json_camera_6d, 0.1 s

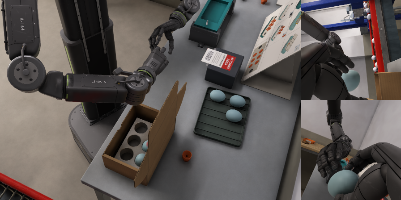R 15 -139 1090, 8 -15 99, 57 -81 -17, 38, tips 13 12 104, 20 63 105, 5 63 106, -8 34 53, -18 33 48. L 41 -179 1154, -4 99 -14, 92 9 39, 53, tips 13 -6 104, 18 -72 106, 3 -72 105, -10 -72 102, -23 -75 92. Base. Camera 989, 0 -58 -82
{"right": {"position": [0.015, -0.139, 1.090], "rotation": [-0.819, -0.574, -0.015, 0.568, -0.806, -0.167], "gripper": 0.038, "thumb": [0.013, 0.012, 0.104], "index": [0.020, 0.063, 0.105], "middle": [0.005, 0.063, 0.106], "ring": [-0.008, 0.034, 0.053], "little": [-0.018, 0.033, 0.048]}, "left": {"position": [0.041, -0.179, 1.154], "rotation": [-0.395, 0.111, 0.912, 0.918, 0.094, 0.386], "gripper": 0.053, "thumb": [0.013, -0.006, 0.104], "index": [0.018, -0.072, 0.106], "middle": [0.003, -0.072, 0.105], "ring": [-0.010, -0.072, 0.102], "little": [-0.023, -0.075, 0.092]}, "base": [0.000, 0.000, 0.000]}

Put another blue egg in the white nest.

{"right": {"position": [0.015, -0.096, 1.069], "rotation": [-0.751, -0.647, 0.135, 0.643, -0.762, -0.074], "gripper": 0.022, "thumb": [0.014, 0.026, 0.102], "index": [0.020, 0.057, 0.104], "middle": [0.005, 0.057, 0.104], "ring": [-0.008, 0.034, 0.051], "little": [-0.017, 0.033, 0.046]}, "left": {"position": [0.079, -0.149, 1.143], "rotation": [-0.483, 0.038, 0.875, 0.873, -0.058, 0.485], "gripper": 0.054, "thumb": [0.013, -0.006, 0.104], "index": [0.018, -0.072, 0.106], "middle": [0.003, -0.072, 0.105], "ring": [-0.010, -0.072, 0.102], "little": [-0.023, -0.075, 0.092]}, "base": [0.000, 0.000, 0.000]}
